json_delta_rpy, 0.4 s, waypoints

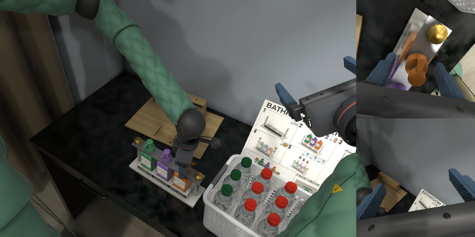R 582 -511 630, 71 67 -21, 68 -59 43, 110. L 563 -270 142, -1 0 -100, -91 -42 1, 68. Base. Camera 129 -574 896, 55 44 -71, 66 -75 5

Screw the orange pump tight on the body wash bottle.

{"right": {"position": {"x": -0.2, "y": 0.2, "z": 0.2}, "rotation": {"roll": -0.1, "pitch": 0.0, "yaw": 0.0}}, "left": {"position": {"x": -0.4, "y": 0.3, "z": 5.0}, "rotation": {"roll": -0.2, "pitch": -0.5, "yaw": 4.5}, "grip": 0.66}}
